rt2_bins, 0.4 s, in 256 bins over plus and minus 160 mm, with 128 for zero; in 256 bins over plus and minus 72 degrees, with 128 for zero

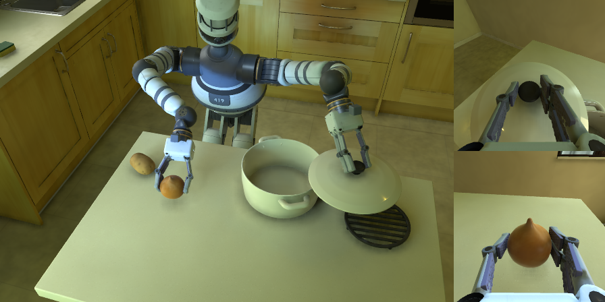R 685 44 69, 89 11 -44, 12 -99 0, 71. L 591 543 198, 68 43 -59, 54 -84 0, 40. Camera 1428 448 945, -71 -22 -67, -28 96 -2

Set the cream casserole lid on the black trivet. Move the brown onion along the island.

0 118 149 103 128 128 130 125 139 183 92 128 128 131 254
